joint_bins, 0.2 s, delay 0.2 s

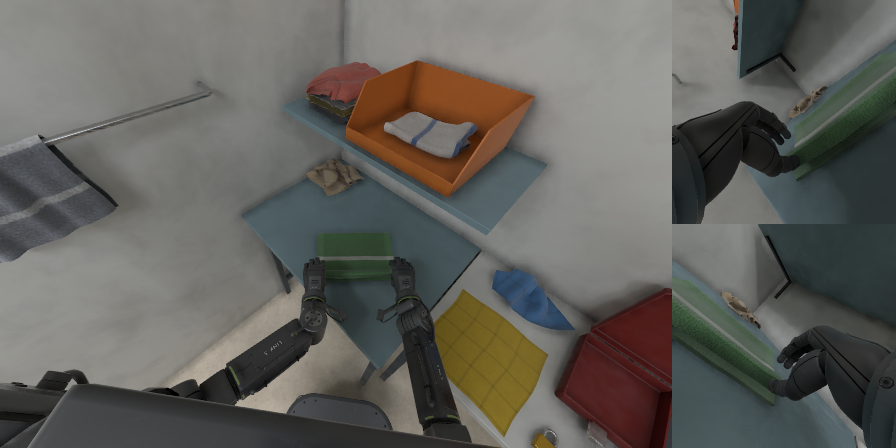R joints -7 -4 -5 82 -53 3 48, 522 -121 818, 64 8 -76, 76 10 65, 25, tips 13 21 104, 17 58 105, 4 58 105, -11 58 102, -23 60 92. L joints 1 15 -45 84 -74 -48 99, 493 102 818, 64 9 -77, -76 -10 -64, 24, tips 13 -21 104, 18 -58 105, 3 -58 105, -11 -59 102, -24 -60 92. Torso joints 838. Base. Head 7 50. Camera 128 10 1503, 63 8 -77, 12 -99 0

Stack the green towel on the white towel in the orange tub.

118 129 128 137 128 129 127 83 128 128 128 128 128 128 128 128 128 128 128 128 128 128 128 120 130 127 137 125 124 127 80 128 128 128 128 128 128 128 128 128 128 128 128 128 128 128 128 128 128 128 128 128
